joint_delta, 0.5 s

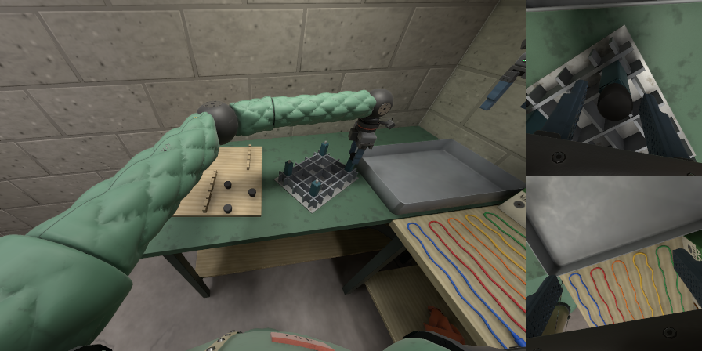R joints -3 109 9 97 109 -93 9, 624 -714 350, 0 0 -100, 0 -100 0, 110. L joints 87 -10 -88 73 87 -91 -16, 700 -387 120, -1 0 -100, -99 17 1, 52. Torso joints 599. Base. Head -2 43. Camera 144 -12 562, 72 -2 -69, -3 -100 -1

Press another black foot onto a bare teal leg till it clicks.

L519508523514513475505500
